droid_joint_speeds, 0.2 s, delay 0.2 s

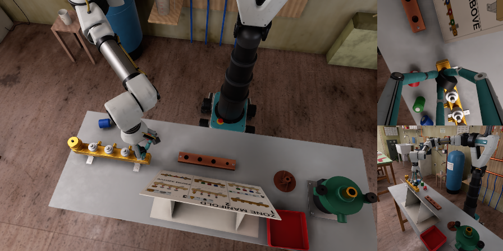R joints 79 60 -95 105 81 -78 93, 549 -340 121, 0 0 -100, 69 -72 0, 14, tips 0 -10 197, 13 7 199, -14 8 199. Torso joints 470. Base. Camera 825 -108 947, -44 -9 -89, -18 98 -2

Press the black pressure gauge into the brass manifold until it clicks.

[-0.05, -0.02, 0.06, -0.03, -0.01, -0.01, 0.72, 0.80, 0.000, 0.000, 0.000, 0.000, 0.000, 0.000, 0.000, 0.000, 0.000, 0.000, 0.000, 0.000, 0.00]
